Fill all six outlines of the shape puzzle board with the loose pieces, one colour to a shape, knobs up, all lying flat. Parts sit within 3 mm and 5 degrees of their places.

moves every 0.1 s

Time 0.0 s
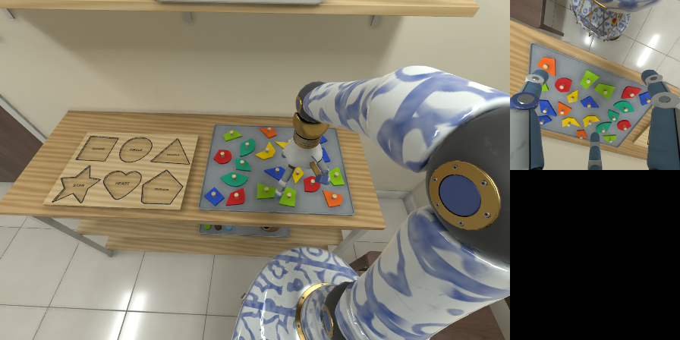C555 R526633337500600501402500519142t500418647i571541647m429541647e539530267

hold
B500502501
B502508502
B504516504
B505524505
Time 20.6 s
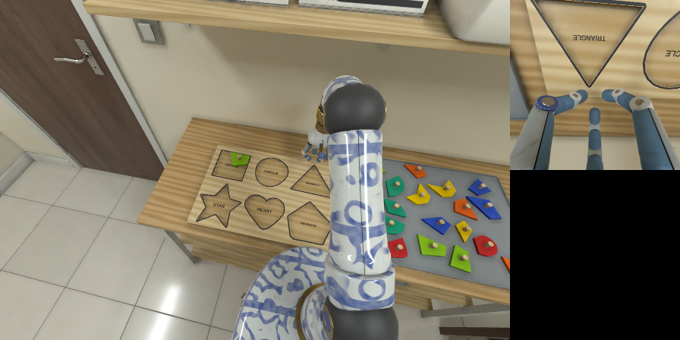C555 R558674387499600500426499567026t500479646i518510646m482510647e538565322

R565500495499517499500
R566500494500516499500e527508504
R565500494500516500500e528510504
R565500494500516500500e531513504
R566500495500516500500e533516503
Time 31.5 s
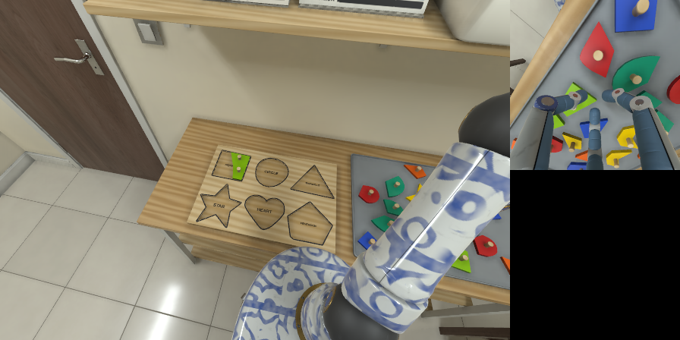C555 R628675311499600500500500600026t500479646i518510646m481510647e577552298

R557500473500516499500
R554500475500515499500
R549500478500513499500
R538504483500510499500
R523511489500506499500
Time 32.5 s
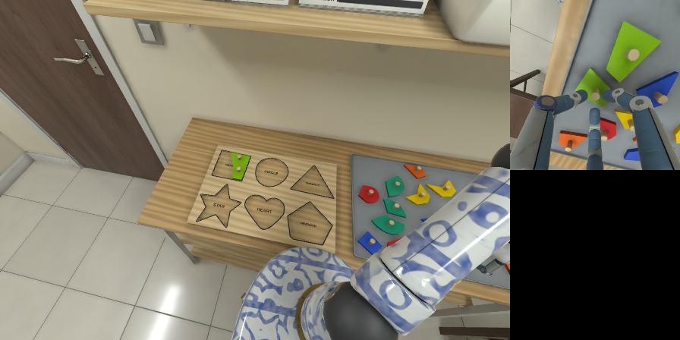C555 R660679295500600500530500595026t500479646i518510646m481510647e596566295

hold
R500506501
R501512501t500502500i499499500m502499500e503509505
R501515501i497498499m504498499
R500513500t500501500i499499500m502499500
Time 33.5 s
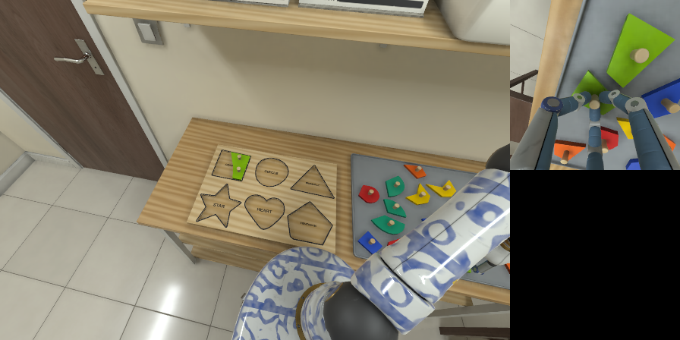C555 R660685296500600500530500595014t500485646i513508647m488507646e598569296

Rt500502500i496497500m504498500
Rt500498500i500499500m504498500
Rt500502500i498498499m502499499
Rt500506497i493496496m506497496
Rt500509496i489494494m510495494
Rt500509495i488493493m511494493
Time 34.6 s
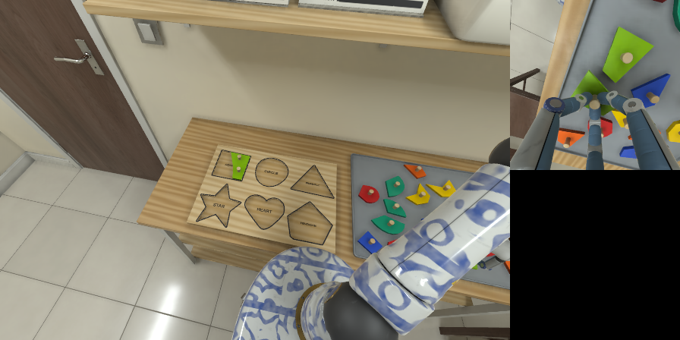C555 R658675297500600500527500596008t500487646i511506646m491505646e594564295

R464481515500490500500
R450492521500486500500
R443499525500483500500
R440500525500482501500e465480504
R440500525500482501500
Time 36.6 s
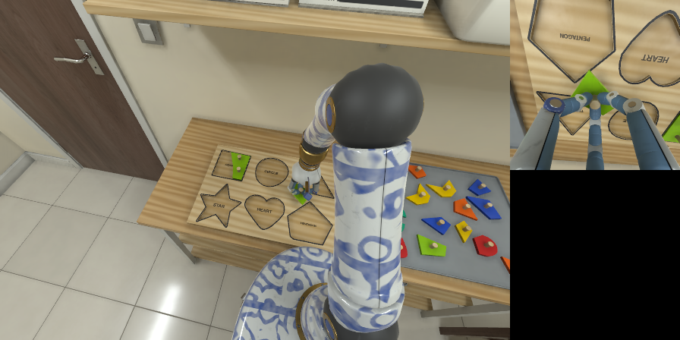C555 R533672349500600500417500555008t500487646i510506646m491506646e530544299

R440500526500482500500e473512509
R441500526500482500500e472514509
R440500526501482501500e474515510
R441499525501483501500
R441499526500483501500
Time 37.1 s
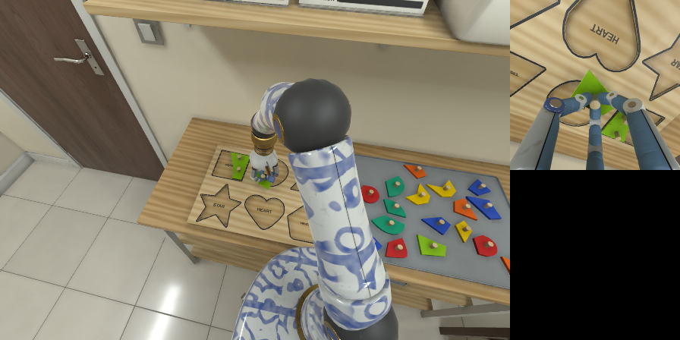C555 R501671363501600500403501525008t500487646i510506646m491506646e516552305

R441500526500482501500
R440501526501482501500
R442501525501483501500
R449503522501485501500
R459506518501488501500
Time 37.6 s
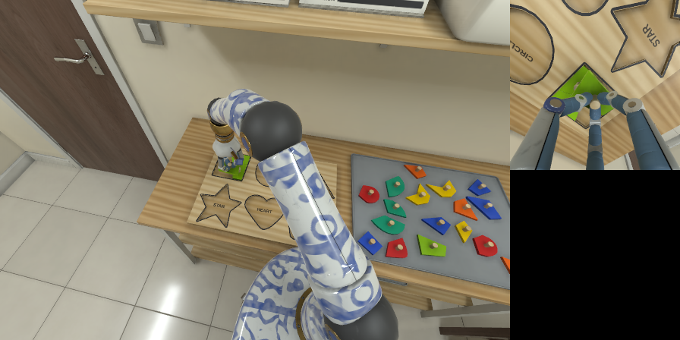C555 R471672375501600500400500495008t500487646i510506646m491506646e504567312

R475512511500493501500
R489517505500496500500
R498512502
R500504501501500501500m510496495e497501499
hold
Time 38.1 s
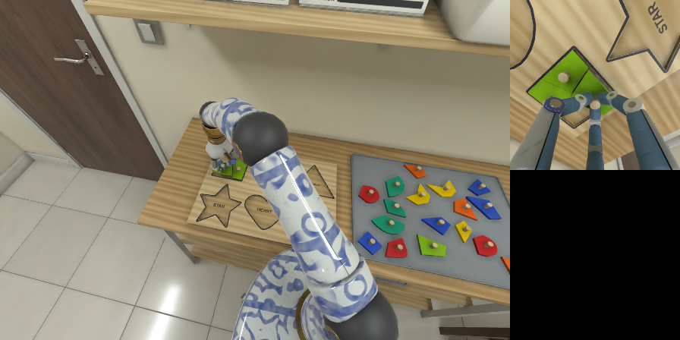C555 R466678378500600500400500490008t500487646i510507646m491506646e500575316

hold
R501505500
R501510499
R500511499
R500509500
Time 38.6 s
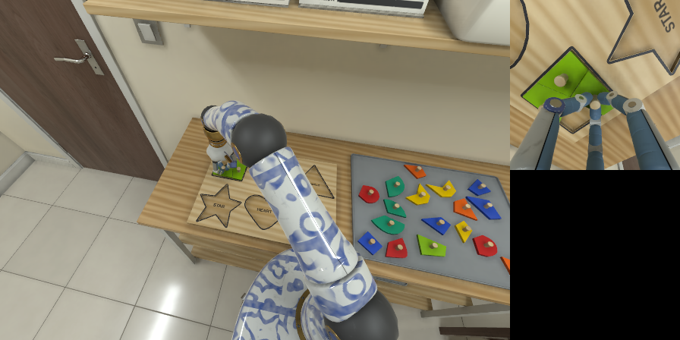C555 R467681377500600500400500490008t500487646i510507646m491506646e500576316

R500507500
R500505499
hold
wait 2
R500500500t500504498i495497497m505498497
Rt500499500i499500500m501500500
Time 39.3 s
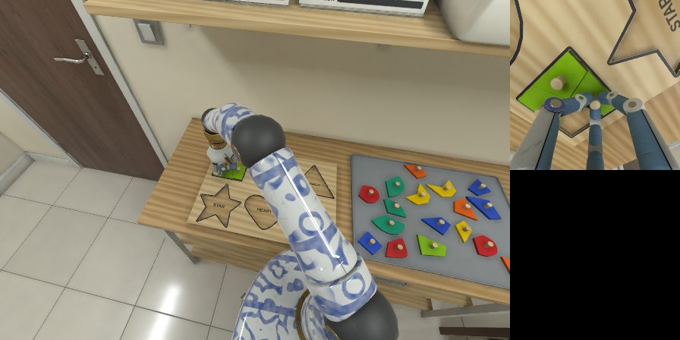C555 R466683377500600500400500490008t500487646i511507646m491506646e499577317

Ri501500500m499501500
R500501499t500499500i501501500m499501500
Rt500498500i502501500m498501500
Rt500497500i503502500m497502500
Rt500496500i504502500m496502500
Rt500496500i504502500m496502500
Rm497502500
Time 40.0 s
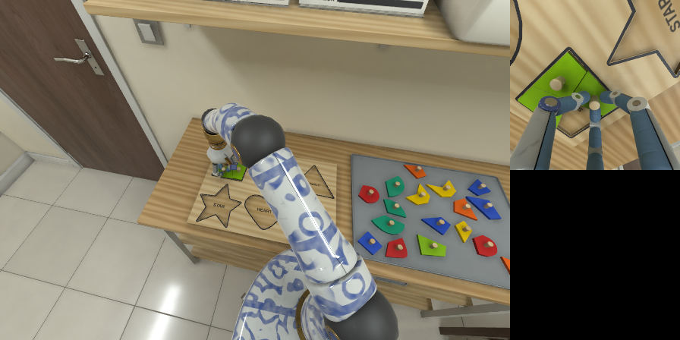C555 R466683377500600500400500490017t500483646i514509646m487508646e499577316

Rt500497500i503501500
R501494500t500494501i506503501m494504501
R502482500500501500500t500493501i506503501m493504501
R510476496500504500500t500498501i502501501m496502501
R524480490500507500500t500502500m499500500
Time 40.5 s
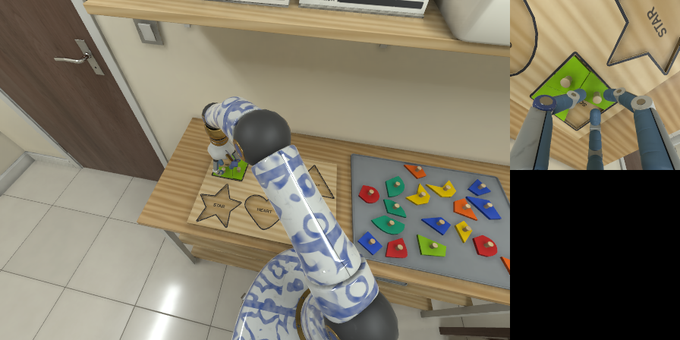C555 R469677376500600500400500494031t500476647i520512647m480512647e501572315

R538488484500511500500i498499500m501499500
R551495479500515500500
R558499476499518499500
R560499475499518499500e521475487
R560499475499518500500e522477487
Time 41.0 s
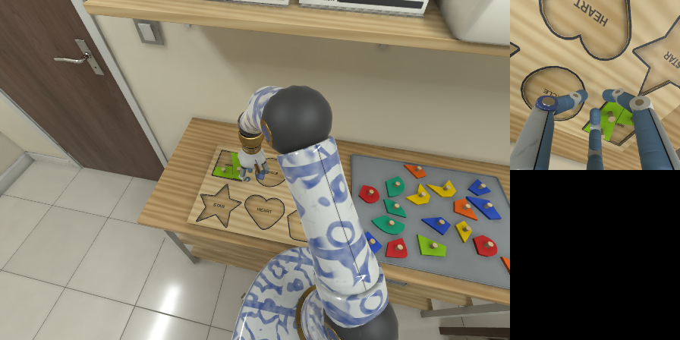C555 R498674364500600501403500523027t500479647i518511647m481511647e512557308

R560499474499518500500
R560500475499518499500
R560500475500518499500
R559500475500519500500
R559499475499519500500
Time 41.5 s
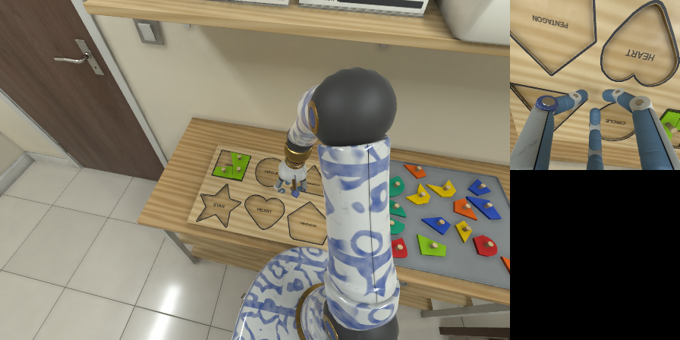C555 R527675352499600501414499551027t500479647i518511647m481511647e526547303

R560499475499518499500
R559500475499517499500
R560500475499518499500e524495495
R560500475500518499500e524496495
R559500475500518500500e526498496
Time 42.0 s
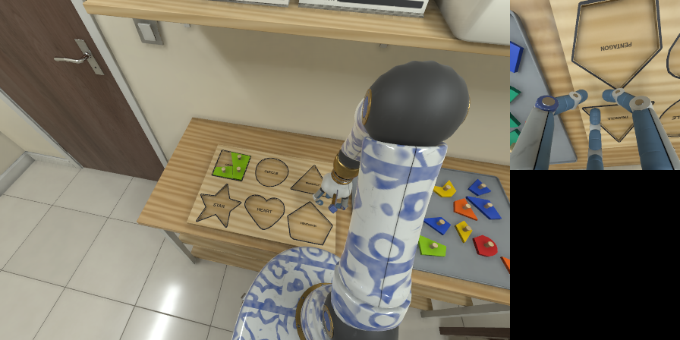C555 R559674339500600500436500577027t500479647i518511647m481511647e541543299

R559500475500518500500
R559500476499518499500
R559500475499518499500
R559500475500518499500
R560500475500518500500
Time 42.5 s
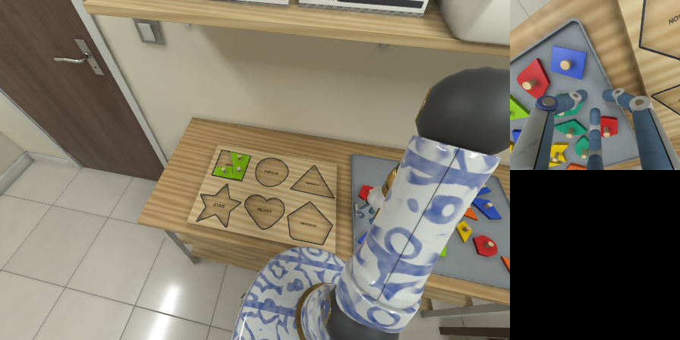C555 R594674324500600500468499595027t500479647i518511647m481511647e557544297

R560500476500518500500
R559500476500518499500
R560500475500518499500e528512502
R560499475500518499500
R556500477499517499500
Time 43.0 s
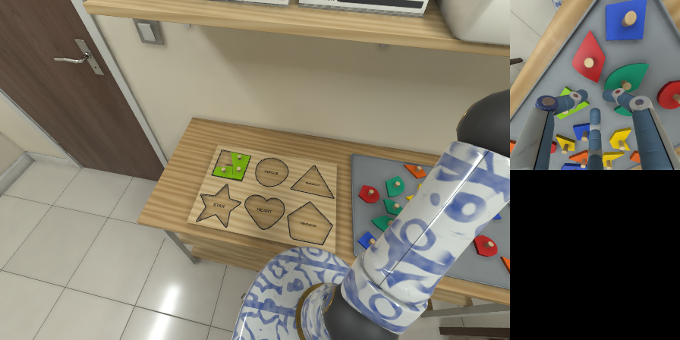C555 R623674313499600501497499600027t500479647i518511647m481511647e573549297

R552500479499516499500
R540504484500512499500
R524511490500507499500
R511512495500504499500
R504507499
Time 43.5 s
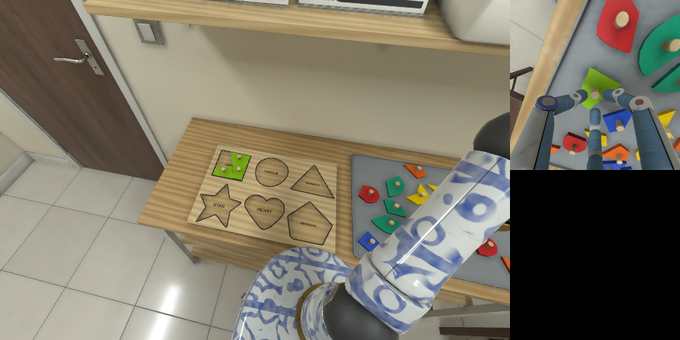C555 R641678305500600500517500599027t500479647i518511647m481511647e585557297

hold
hold
hold
hold
R500506500
R500513500t500502500i498499500m502499500
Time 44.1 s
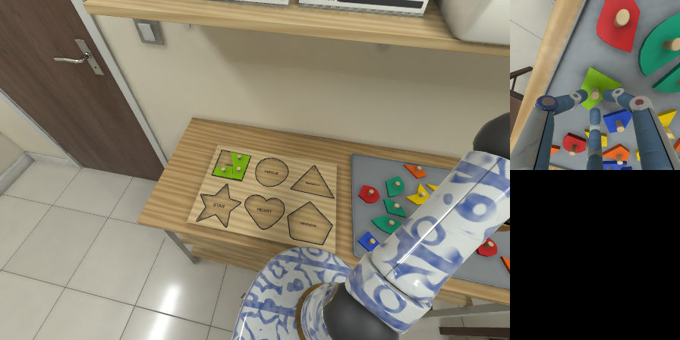C555 R641679305500600500517500599027t500479647i518511647m481511647e585558298

R500516500t500503499i495497498m504497498
R500514500t500502500i498499500m502499500
R500508500t500505500i496497500m504498500
hold
Rt500505500i496498500m504498500
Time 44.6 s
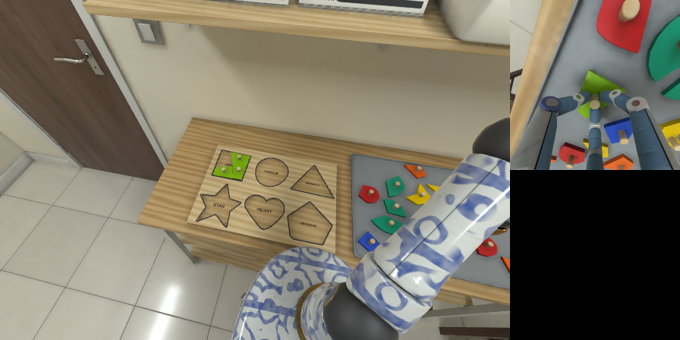C555 R641685305500600500517500599017t500484646i514508647m486509646e588561299

Rt500505500i496498500m504497500
Rt500505500i496498500
Rt500499500i500499500m504497500
Ri500500499m504498500
Rt500504498i496498498m502499499
Rt500508497i492495496m506497496
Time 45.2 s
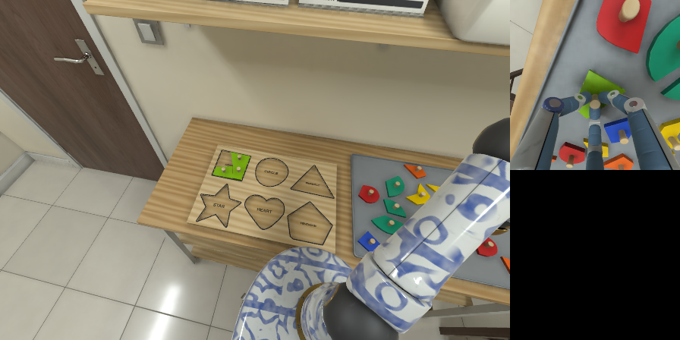C555 R641685305500600500517500599010t500487647i512507647m490506647e588561299

Rt500510496i488493494m509495494
Rt500507497i491494495m507496495
R500498500m507496496
R500487500
R498476501500499500500
R491469505500497500500
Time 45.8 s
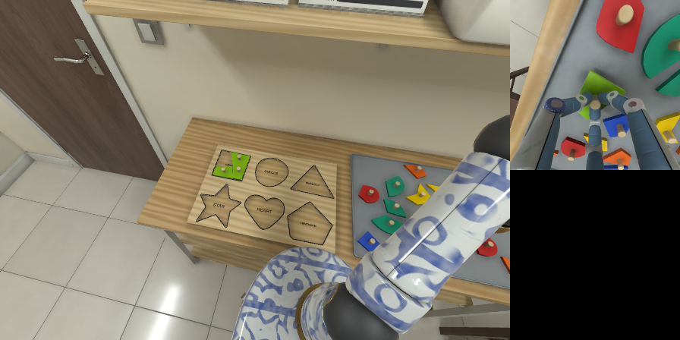C555 R641680305500600500516500599008t500488646i511507646m490506646e585558298

R481470509500494500500
R466480517500490500500e470481500
R452492524500486501500t500508497i490494495m508495496
R445499528500483501500t500509496i489493494m509495495
R442500529500482500500
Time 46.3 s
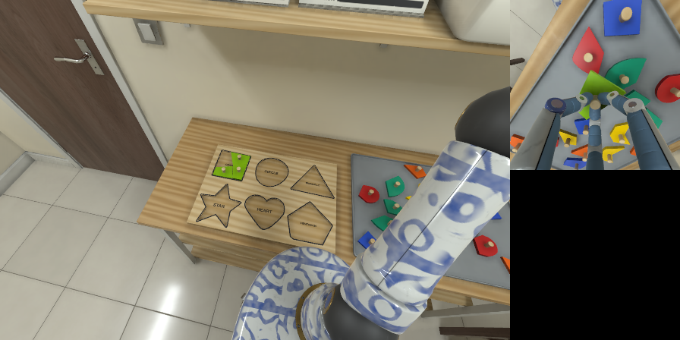C555 R624671313500600500499500600008t500488647i511507646m490506646e570548297

R442500529500483500500i489493494
R442500529500483501500m510495495
R443500529500482501500
R443499529500482501500i488492493m510495494
R443499529500483501500t500508496i490493494m508496495e470498505
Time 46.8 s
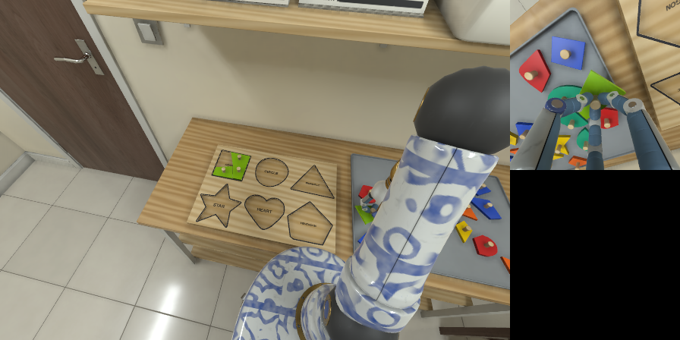C555 R590671331501600500464500593008t500488647i510507646m491506646e555543297

R442500529500483500500t500507497i492494495m507497496
R442500529500483500500
R443500529500483501500
R443500529500482501500
R442500529500482501500
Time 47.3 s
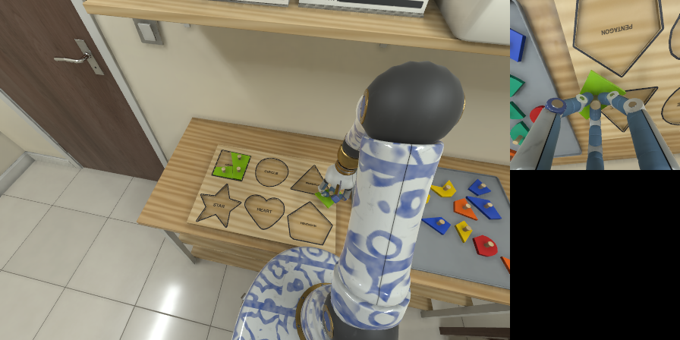C555 R559671346500600500436500577008t500488647i511507646m490506646e539544301

R442499529500482500500i490493495m508496496
R443500529500483500500t500508496
R443500530501483501500i489493494m509495495e475511510
R443500530501483501500t499509496i488493493
R443500529500483501500i488492493m510495495
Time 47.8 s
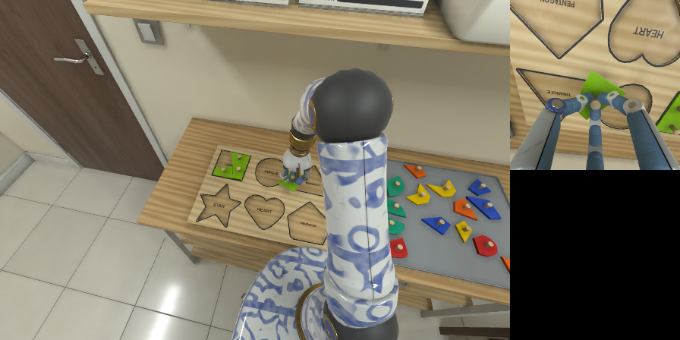C555 R528671362501600500415501553008t500488647i510507647m490506646e526550306

R443500529500483501500
R442500529501482501500
R442500529501482500500t499509495
R442500530501482500500
R443500530501483501500e476531515
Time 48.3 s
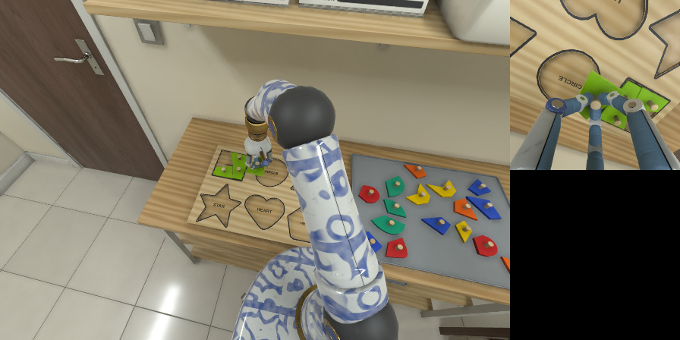C555 R497671377501600500403501522008t500489646i510508647m490506646e514562313

R442500529500483501500e476535515
R443500529500483501500e477541516
R451503526501485501500
R461507520501488501500
R477513513501493501500
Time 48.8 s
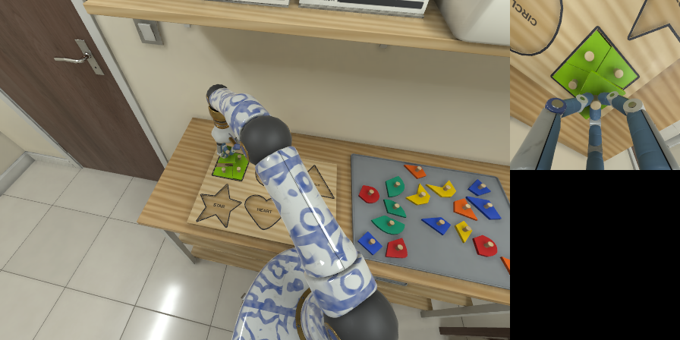C555 R469673391501600499400501494008t500489646i510508647m490506646e502584322

R490517506501497501500
R497511502501499501500
R499503501
hold
hold
hold
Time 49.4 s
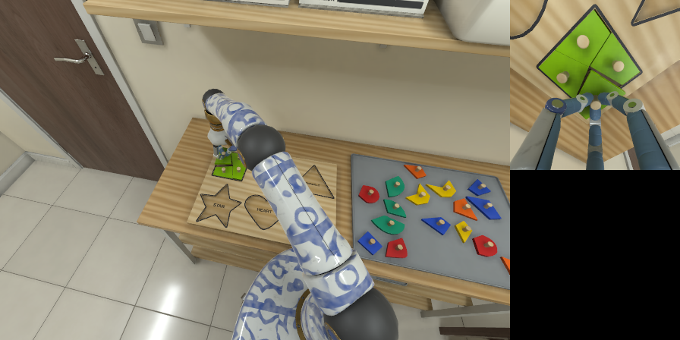C555 R466678392500600500400500491008t500489646i510508647m490506646e501589323

Rt499509496m510496495
R501502500500498500500
R501506500500496500500
R501510499500496500500
R500510499
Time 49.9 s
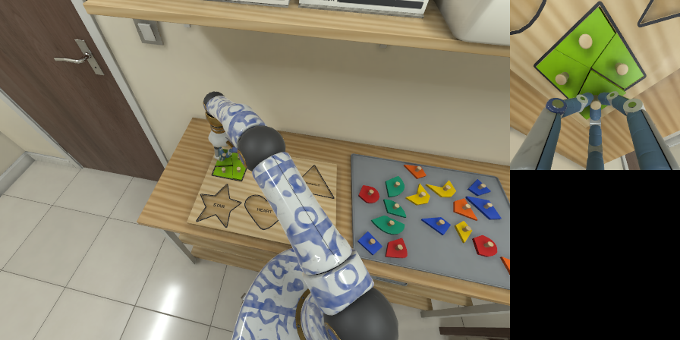C555 R467681392500600500401500487008t500489646i510508647m490506646e501590323

R500509500
R500506500
R501504500t499508496i487492493m510496495
hold
R500500500t499508496i487492492
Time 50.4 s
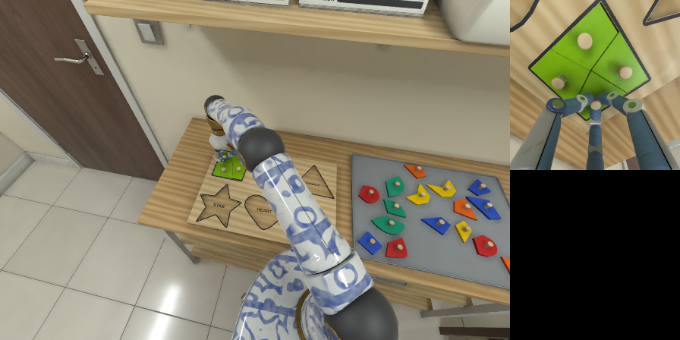C555 R467683392500600500401500487008t500489646i510508647m490506646e501592324

Rt499508496
Rt499508496
Rt499504498i494495497m506498498
R500500500t500501500i500499500m501500500
Rt500499500i501500500m499500500
Rt500499500i501501500m499501500
Rt500498499i502501499m498501499
Rt500497500i502501500m498502500
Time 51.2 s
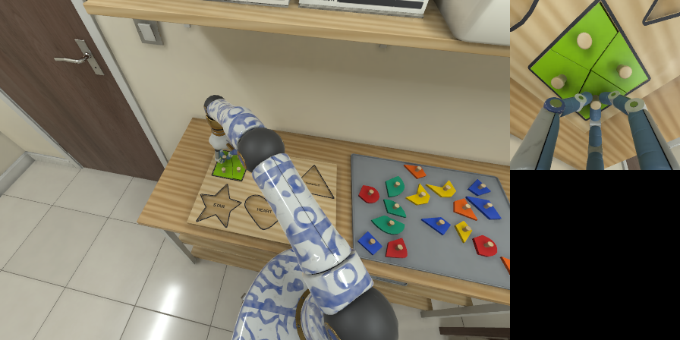C555 R467683392500600500401500487013t500486647i512509647m488507646e501592324

Rt500495500i505502500m496502500
Ri504501500
Rt500496500m497501500
hold
R501494500t500495500i502501500m496502500
